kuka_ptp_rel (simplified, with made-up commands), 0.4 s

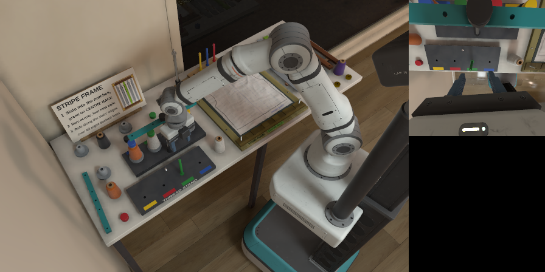R joints -39 27 103 0 50 43, 466 328 1004, 0 -1 -100, -7 -100 1, 54. Torso joints 530. Base. Camera -84 731 1998, 42 -40 -82, -72 -69 -4

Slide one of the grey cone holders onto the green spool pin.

PTP_REL {A1 8.25, A2 -3.45, A3 -3.77, A4 -0.02, A5 7.18, A6 -8.29}
